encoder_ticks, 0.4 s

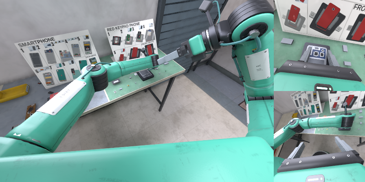R joints 60 49 -24 134 -87 87 38, 453 -154 1164, 35 65 -67, 67 -67 -31, 110. L joints 78 -11 -96 47 -147 79 94, 799 -87 875, 70 32 -64, 41 -91 -1, 56. Torso joints 603. Base. Camera 130 -8 1387, 61 -4 -79, -7 -100 0
2735,2604,1775,3573,1058,3039,2477,110,2940,1919,950,2585,379,2943,3117,56,603,0,0,2048

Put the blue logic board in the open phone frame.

2736,2603,1774,3573,1058,3039,2479,110,2952,1942,953,2630,384,2943,3103,53,603,0,0,2048
